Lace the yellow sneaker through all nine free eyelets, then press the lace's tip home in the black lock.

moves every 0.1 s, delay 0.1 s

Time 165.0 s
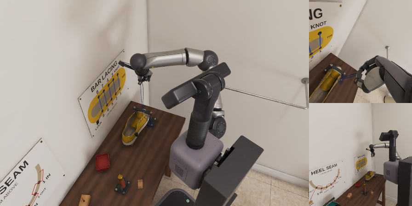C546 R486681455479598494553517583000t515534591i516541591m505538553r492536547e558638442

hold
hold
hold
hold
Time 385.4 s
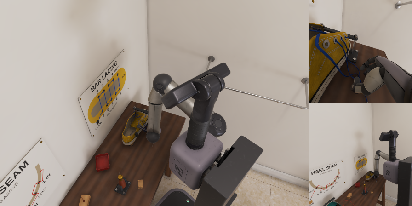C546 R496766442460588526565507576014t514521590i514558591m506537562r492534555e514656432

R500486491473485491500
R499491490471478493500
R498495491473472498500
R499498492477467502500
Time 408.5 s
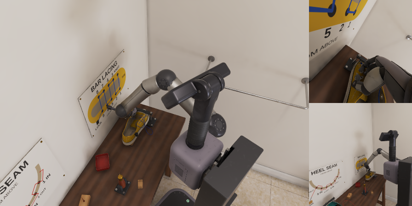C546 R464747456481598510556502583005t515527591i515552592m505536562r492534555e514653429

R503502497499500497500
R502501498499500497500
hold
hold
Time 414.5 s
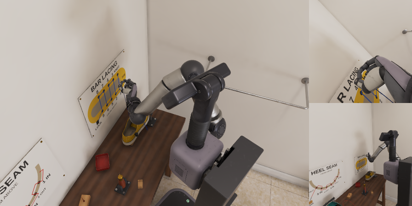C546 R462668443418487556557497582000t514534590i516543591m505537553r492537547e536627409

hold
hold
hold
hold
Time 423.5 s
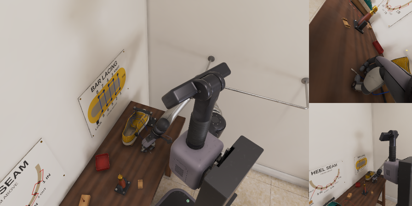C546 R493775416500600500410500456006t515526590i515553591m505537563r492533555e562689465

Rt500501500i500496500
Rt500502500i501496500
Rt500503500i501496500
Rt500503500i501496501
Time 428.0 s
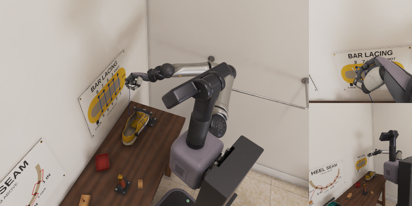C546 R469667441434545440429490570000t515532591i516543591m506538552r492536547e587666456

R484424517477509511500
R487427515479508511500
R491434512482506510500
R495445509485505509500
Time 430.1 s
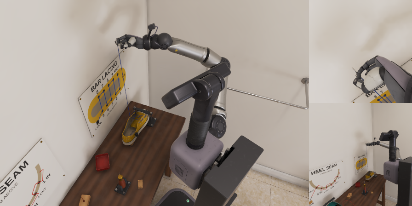C546 R462623450420504441441508580000t515532591i516543591m506538552r492536547e578655454

R500491497
R500501498
hold
hold
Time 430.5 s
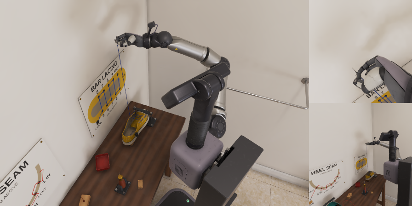C546 R462622450420504441441508580000t515532591i516543591m506538552r492536547e577654454

hold
hold
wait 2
R500507498
R499516498501500500500
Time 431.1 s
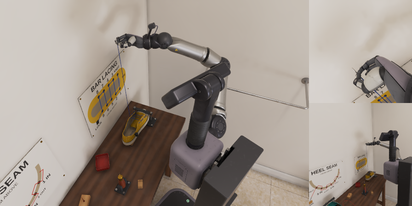C546 R462623450420504441441508580000t515532591i516543591m506538552r492536547e578655454

R496528500505500500500
R492537502511501500500
R487541504519501502500
R485542503527501504500
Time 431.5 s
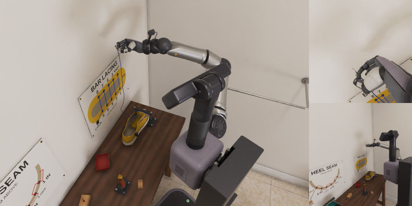C546 R461633450419508442442501581000t515532591i516543591m506538552r492536547e579657455

R484546503532499505500
R485552501535496505500
R486559502535492507500
R486563503534488508500
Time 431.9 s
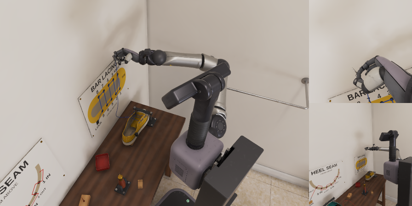C546 R455650452419525447441467574000t515532591i516543591m506538552r492536547e577662458

R489566502533485509500
R492566501532483510500
R496566499531481508500
R498564498531481506500
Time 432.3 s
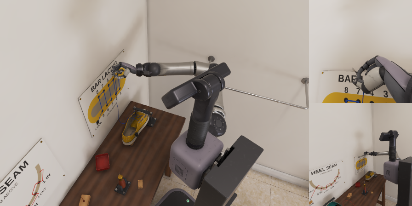C546 R452673453425538445436436543000t515532591i516543591m506538552r492536547e572671462

R499561498531480502500
R500558497532480499500
R500554497532481495500
R500551497531481493500
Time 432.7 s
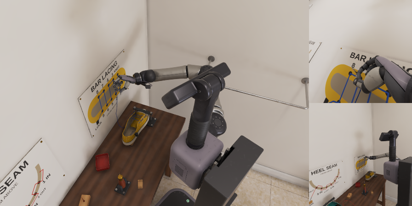C546 R452696453437557447433426501000t515532591i516543591m506538552r492536547e563672463

R500548498531481491500
R500546499530481489500
R501545499529481487500
R502544498529481486500
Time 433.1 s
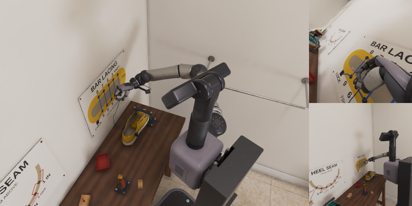C546 R453714453456580460430441460000t515532591i516543591m506538552r492536547e552669461

R502544498528480484500
R502543498528481484500
R502540498526482484500
R502536498523484485500
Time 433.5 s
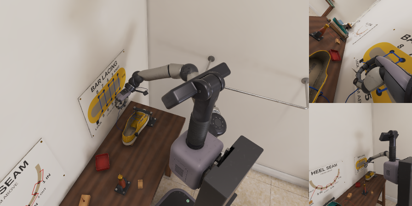C546 R454730454480596482435473429000t515532591i516543591m506538552r492536547e539666456

R503530498518487488500
R503525498513491491500
R503519498507495495500
R503515497
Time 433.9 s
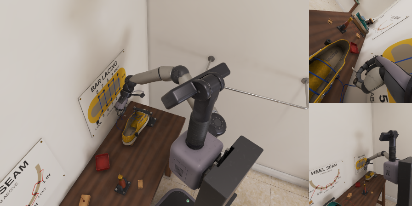C546 R456741454495600501445498417000t515532591i516543591m506538552r492536547e530666452

R502509497501499499500
R502504498
hold
hold
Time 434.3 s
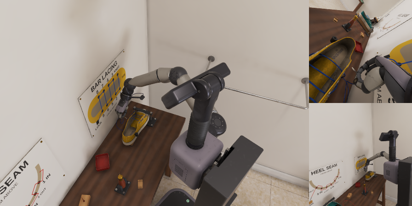C546 R456744454496600502446500416000t515532591i516543591m506538552r492536547e530667452

hold
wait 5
R500500499500499500500
R501501499499497499500
R502502499499495498500
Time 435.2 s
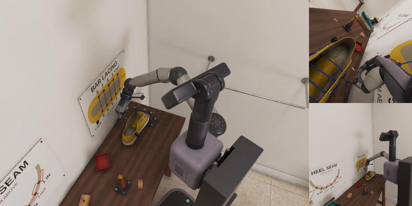C546 R457744454496600502447500415000t515532591i516543591m506538552r492536547e530667452

R504502498499495498500
R505502497
R506501496
R506500496
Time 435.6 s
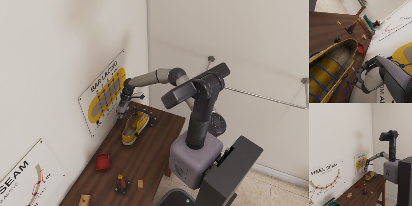C546 R458745453498600501451500413000t515532591i516543591m506538552r492536547e530668452

R506500496
R505500495
R505500495500500499500
R505500495
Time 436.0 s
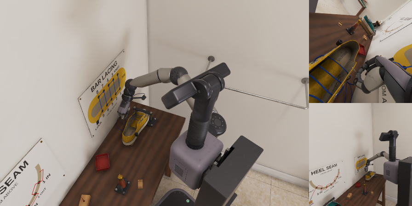C546 R460746452498600501451500413000t515532591i516543591m506538552r492536547e531667452

R506500495
R505500496500499499500
R505500496
R503500497
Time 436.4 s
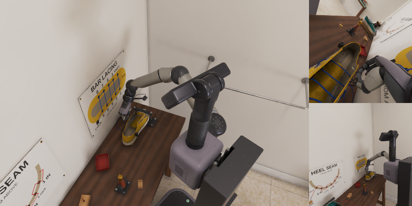C546 R462746451499600501452500413000t515532591i516543591m506538552r492536547e532666453

hold
hold
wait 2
Rt500511493i502490493
Rt500504498i501496498
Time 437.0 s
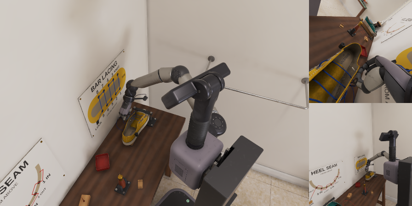C546 R462746451500600500452500412000t515532591i516543591m506538552r492536547e532666453

Rt500499500i500501500
Rt500498500i499502500
Rt500496500i499504500
Rt500494500i499507500m500500501r500500501
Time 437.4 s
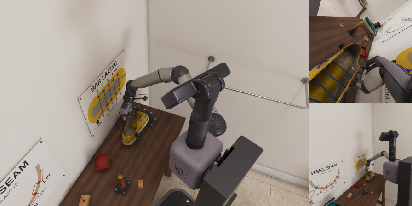C546 R462746451500600500452500412000t515531591i516545591m506538552r492536547e532666453

Ri499508500m500499505r500499504
hold
Rt499499500m500500505r500499505
Rm500500505r500499505
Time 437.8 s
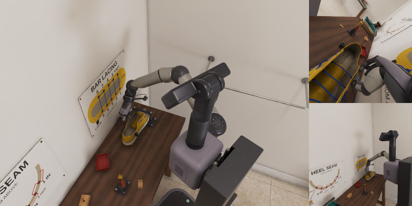C546 R462746451500600500452500412006t515526591i515552591m506537557r492535551e532666453

Rm500500505
hold
Rr500500501
Rr500500501
R500499499500501500500
R498500500499504499500
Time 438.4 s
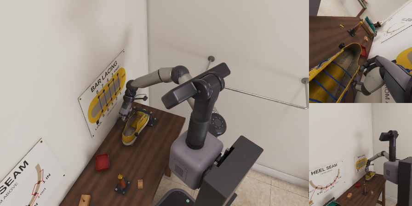C546 R462746451500600500452500412006t514526591i515553591m506537562r492534555e532666453

R495501501499507498500
R494502502499509497500
R494501502499508498500
R496500502
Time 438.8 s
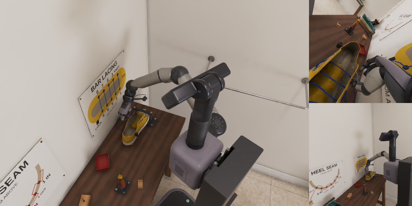C546 R461746451502600499445500417006t514526591i515553591m506537562r492534555e531666452

R498500500500503500500
R499500499500501500500
Rt500504500i500496500
hold
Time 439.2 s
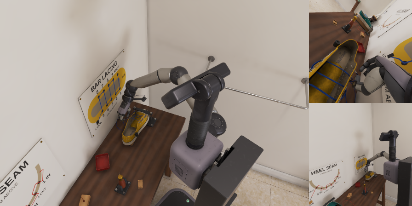C546 R460747452502600498442500419006t514526591i515553591m506537562r492534555e531667452

Rt500504500i500495500
Rt500503500i500495500
Rt500503500i500495500
Ri501495500
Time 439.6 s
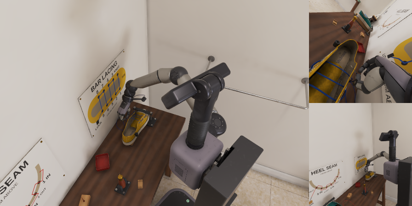C546 R460747452502600498442500419000t514531591i515547592m506537562r492534555e531667452

Rt500503500i500496500
Rt500504500i500497500
Rt500504500
Rt501501499i501497499
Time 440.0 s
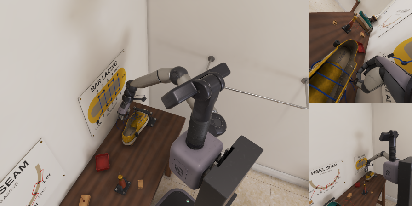C546 R460747452502600498442500419000t514533591i516543592m506537562r492534555e531667452

Rt501506496i502492495m500500499r500500498
Rt502511492i503488491m500500497
Rt502515490i503486489r500500497
Rt502514491m500500497
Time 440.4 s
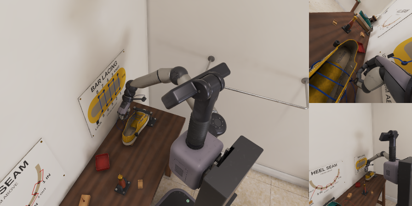C546 R460747452502600498442500419000t515534590i516542592m506537560r492534554e531667452

Rm500500497r500500498
R502499498502500502500t502513492i503488491r500500498
R504498497503500504500t501508496i501492495m500500497r500500498
R506498496503500506500t501507496i501493495r500500498
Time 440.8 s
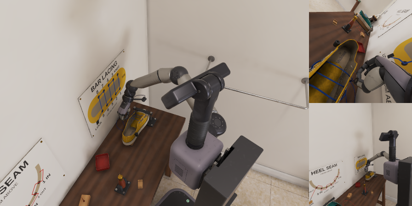C546 R460747452500600500442500419000t515534591i516542592m506537557r492534551e532666453

R506498495503500506500t502512492i503488491m500500498r500500498
R504498496m500500498r500500498
Rm500500498r500501498
Rt503512493
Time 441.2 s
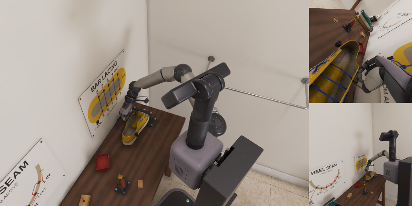C546 R462746451495600502442499419000t513535590i516542591m506537554r492534549e536664454

Ri503488491m500501498
Rr500501499
Rt503510494i502490493
Rt502506497i501494496r500501499
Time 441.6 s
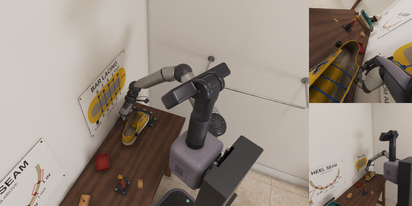C546 R462746451495600503442499419000t513535590i516542591m506538552r492536547e536664454

hold
hold
R501499499
R502498498
